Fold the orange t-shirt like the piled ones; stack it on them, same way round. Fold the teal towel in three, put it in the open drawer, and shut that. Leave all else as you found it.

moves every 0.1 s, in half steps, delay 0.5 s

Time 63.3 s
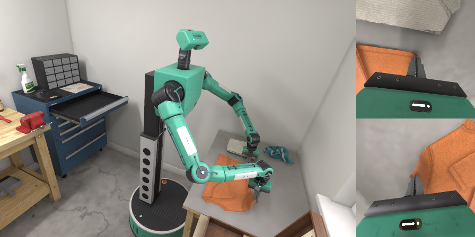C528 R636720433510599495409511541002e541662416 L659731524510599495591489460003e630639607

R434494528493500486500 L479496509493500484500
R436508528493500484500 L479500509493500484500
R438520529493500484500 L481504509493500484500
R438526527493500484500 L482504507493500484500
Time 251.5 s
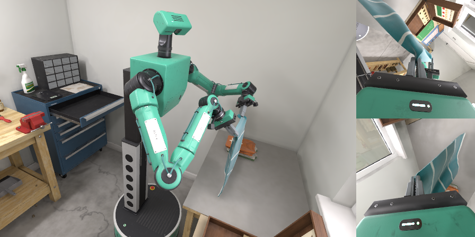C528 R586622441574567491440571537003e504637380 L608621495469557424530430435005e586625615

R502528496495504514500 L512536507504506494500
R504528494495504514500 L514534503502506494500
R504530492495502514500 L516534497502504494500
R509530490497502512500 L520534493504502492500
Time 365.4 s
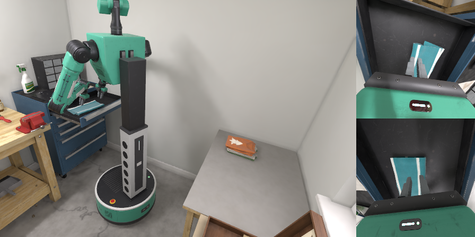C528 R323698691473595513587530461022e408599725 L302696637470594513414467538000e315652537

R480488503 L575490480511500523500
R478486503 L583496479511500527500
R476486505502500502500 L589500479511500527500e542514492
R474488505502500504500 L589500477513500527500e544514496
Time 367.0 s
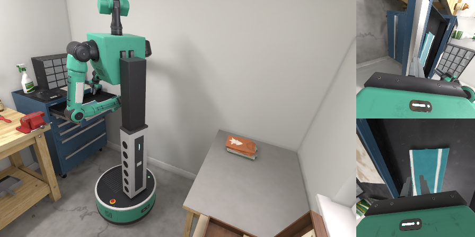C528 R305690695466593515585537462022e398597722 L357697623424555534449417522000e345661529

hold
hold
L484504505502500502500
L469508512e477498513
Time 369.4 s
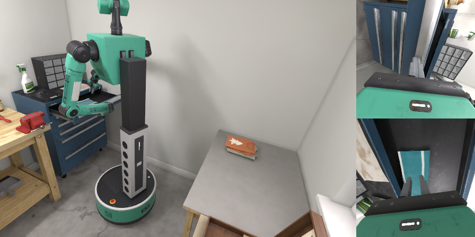C528 R302688696465592516584539462022e397597721 L325710637418543537460410517000e331659538

L436498528500502504500
L436498528
L440498529502500502500
L442498527502500502500
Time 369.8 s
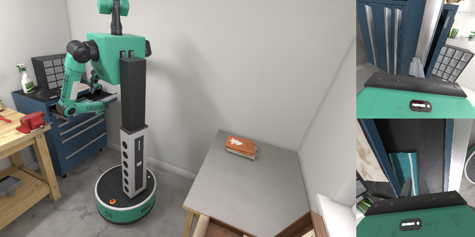C528 R302688696465592516584539462022e397597721 L311710643417542537461409517000e325657541

L449500523502500502500
L451498521502500502500
L457498520e481490523
L461498518500500502500e481490523
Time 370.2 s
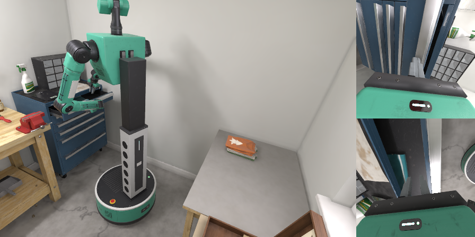C528 R302688696465592516584539462022e397597721 L297710649417540537463409517000e319654546

L469498514502500504500
L473498513
L481498509
L486498505500502502500
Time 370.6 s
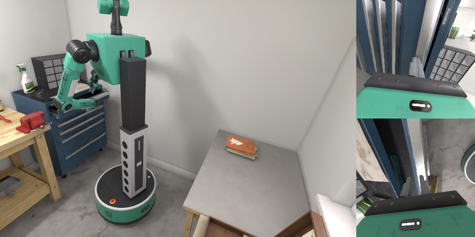C528 R302688696465592516584539462022e397597721 L286710655416539538464408515000e316653550

L492498504
hold
hold
hold
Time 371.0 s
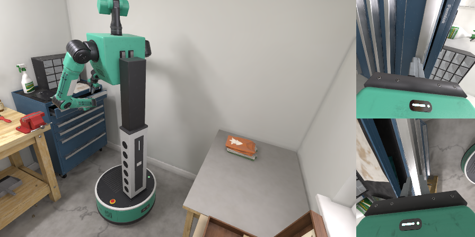C528 R302688696465592516584539462022e397597721 L278710658415537538466407514000e313651554

L498498500
L496500502
L492500504500500502500
L492500504
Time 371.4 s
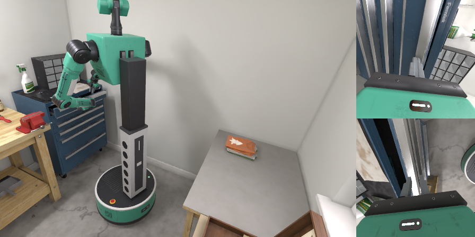C528 R302688696465592516584539462022e397597721 L276710659415536538467407515000e312651554

L492500504
L492500504
L492500504
L492500504
L492500504
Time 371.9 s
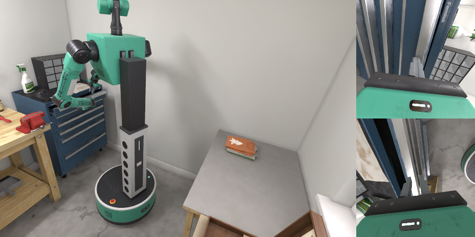C528 R302688696465592516584539462022e397597721 L275710659415536538467407515000e312651555

L492500504
L492500504
L492500504
L492500504
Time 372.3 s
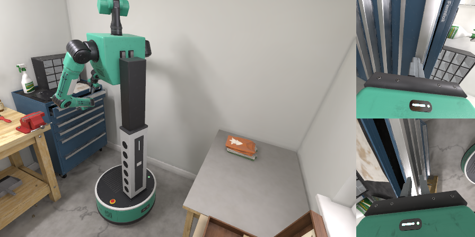C528 R302688696465592516584539462022e397597721 L273710660415536538468407515000e312650556

L492500504
L492500504
L492500504
L492500504
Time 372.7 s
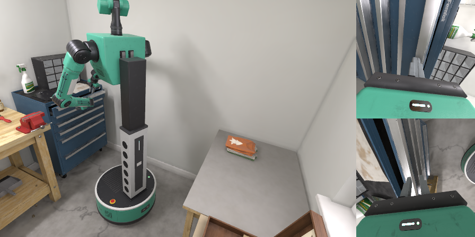C528 R302688696465592516584539462022e397597721 L271710661415536538468407515000e311650557

L492500504
L492500504
L492500504
L492500504
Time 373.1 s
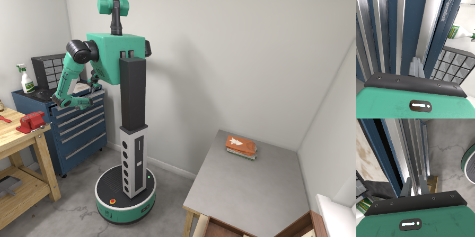C528 R302688696465592516584539462022e397597721 L270710662415536538468407515000e311650558

L494500504
L494500504
L492500504
L492500504
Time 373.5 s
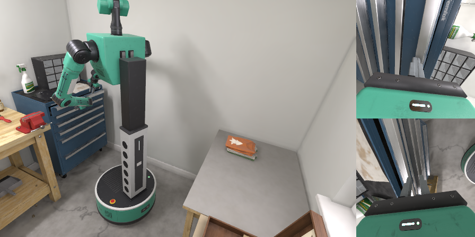C528 R302688696465592516584539462022e397597721 L268710663415536538468407515000e311649558

L492500504
L492500504
L492500504
L492500504
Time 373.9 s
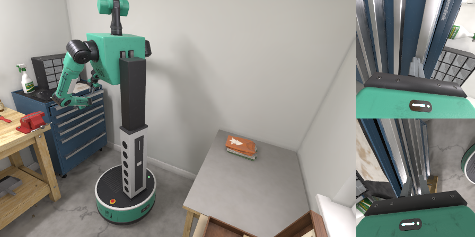C528 R302688696465592516584539462022e397597721 L266710663415536538468407515000e310649559

L494498504
L494498502
L494498500
L494498500
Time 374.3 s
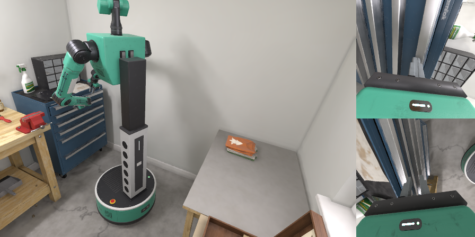C528 R302688696465592516584539462022e397597721 L264710664415536538468407515000e310648560

L494498502
L492498504
L492498504
L494498502
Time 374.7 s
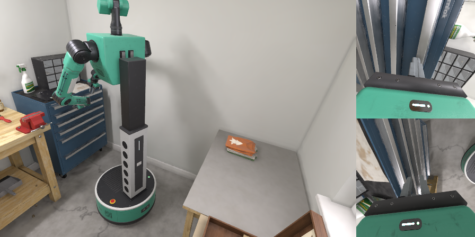C528 R302688696465592516584539462022e397597721 L262710666415536538467407515000e309648562

L490498503
L488498505
L500498500
hold
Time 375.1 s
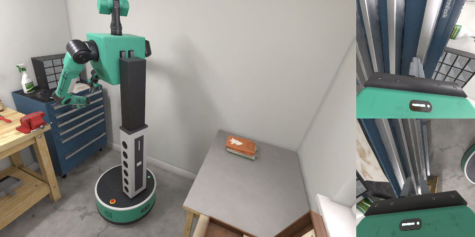C528 R302688696465592516584539462022e397597721 L260710666415536538467407515000e309648562

hold
hold
hold
hold
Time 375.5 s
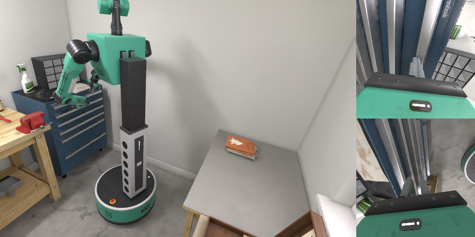C528 R302688696465592516584539462022e397597721 L260710666415536538467407515000e309647563

R502498498500500500540 L517496491500500498540
R502496496500500500540 L535494482500500498540
R504496492500500500540 L552494473500500498540
R507494490500500500536 L558490467500500498540
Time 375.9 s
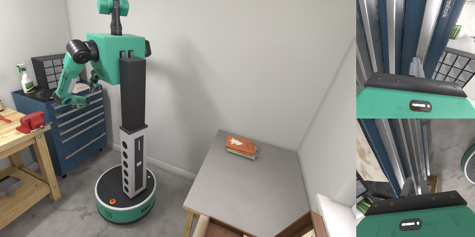C528 R302688696465592516584539462022e397597721 L260710666415536538467407515000e309648563

R507496490 L564488462498500494532
R505496490 L568484458496500492500e504508458
R505496490 L569482456494500492500
R504496492 L567478454496500492500
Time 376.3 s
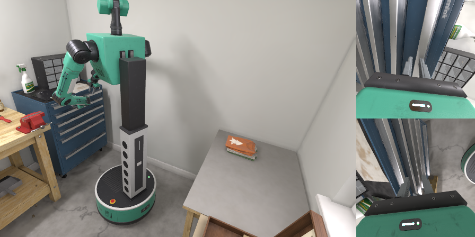C528 R302688696465592516584539462044e397597721 L264710665415537538466407515029e310648560

R504496494 L561476455496500492500
R504496492 L550476459496500492500
R504496492 L542476464496500494500
R504496494 L534480470498500496500
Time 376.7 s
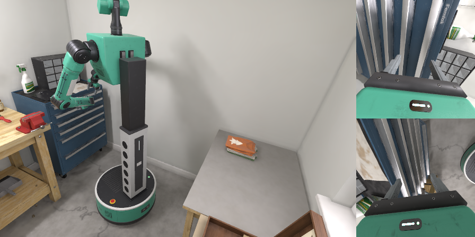C528 R303688694465592516584538462080e397597721 L277708657417541538463409516080e312651551

R502498496 L521488483
L506494492500498498500
Le494496508
L500498500
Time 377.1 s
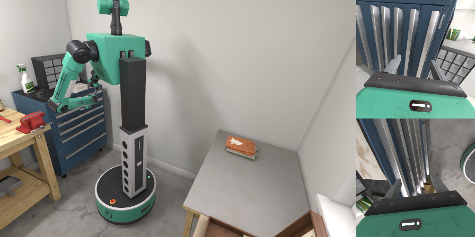C528 R303687693465592516584538462080e397597722 L290703648420547537457412519080e313652541

hold
hold
hold
R504496498 L504498498
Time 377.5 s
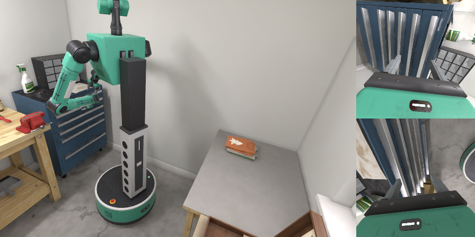C528 R304687692465592516584538462080e397597722 L294701644421550536454413520080e314652537

hold
R502498498
hold
hold
hold
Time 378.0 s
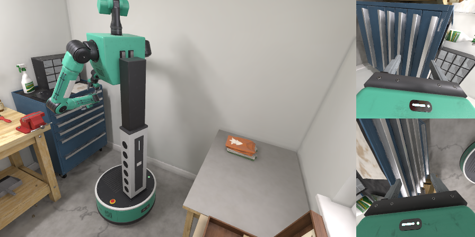C528 R304687692465592516584538462080e397597721 L294701644421550536454413520080e313652537

hold
hold
hold
hold
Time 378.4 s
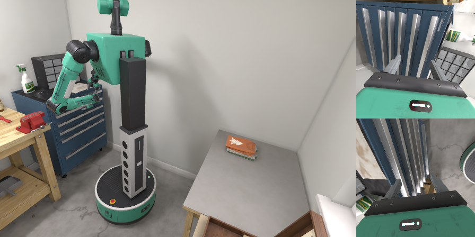C528 R304687692465592516584538462080e398597722 L294701644421550536454413520080e314652537

hold
hold
hold
hold
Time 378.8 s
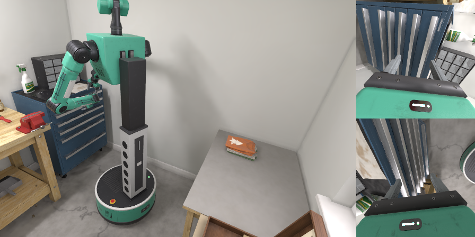C528 R304687692465592516584538462080e398597722 L294701644421550536454413520080e314652537

done
